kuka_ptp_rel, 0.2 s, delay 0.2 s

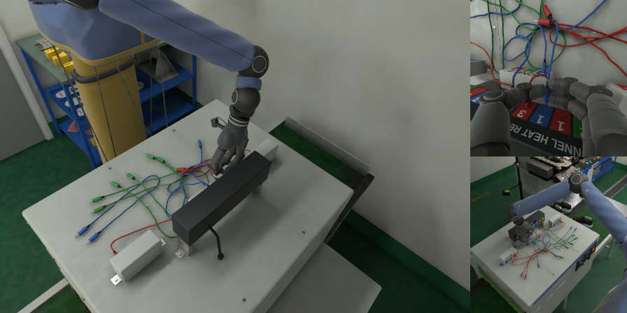R joints 112 14 -130 81 -74 19 59, 885 -169 103, 0 -28 -96, -5 96 -27, 2, tips 0 -15 160, 15 8 161, -15 11 161. Torso joints 933. Base. Camera 1302 -660 887, -41 54 -74, 73 68 9

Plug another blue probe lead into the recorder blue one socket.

PTP_REL {A1 -0.18, A2 -0.31, A3 -0.09, A4 -0.91, A5 -0.06, A6 0.23, A7 -0.55}
GRIP(0.0)
